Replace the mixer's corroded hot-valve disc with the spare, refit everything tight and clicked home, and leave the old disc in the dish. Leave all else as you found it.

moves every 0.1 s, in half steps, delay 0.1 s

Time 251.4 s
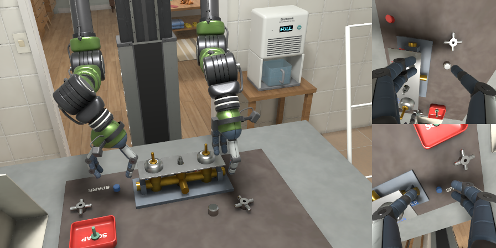C530 R445643433495600499400495506064t500459645i512540647m488541647e417599519 L524636433498600505527506404065t500541646i512459646m488460647e520594532

R413556470502464506500 L554586446502484500500
R431544477500470504500 L544570458502488500500
R451530484500480502500 L531550471500490500500
R472516493500488502500 L516528489
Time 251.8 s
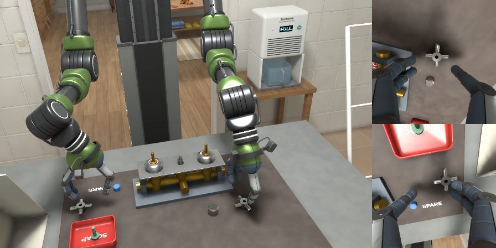C530 R431652427493600498401492486064t500459645i512540647m488541647e413596512 L533651424497600508535509407065t500541646i512459646m488460647e523586521

L506510498
hold
hold
hold
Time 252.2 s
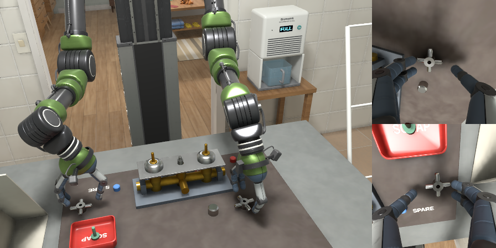C530 R426656425492600498403492479064t500459645i512540647m488541647e412595510 L536656421496600508538509408065t500541646i512459646m488460647e524584518

R500498502
hold
R500504502500502500500 L500506502
R500516504 L500516502500498498500
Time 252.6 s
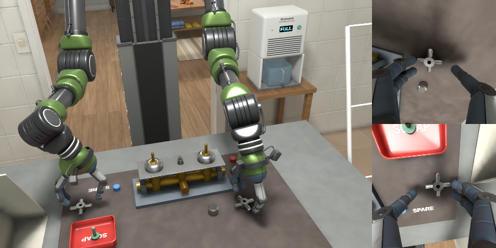C530 R426656425492600498403491479064t500459645i512540647m488541647e412595510 L536656421496600508538509408065t500541646i512459646m488460647e524584518

R502526504500502500500 L500526502
R502528502 L500526502
R502524502 L500524504
R500518502 L500518504
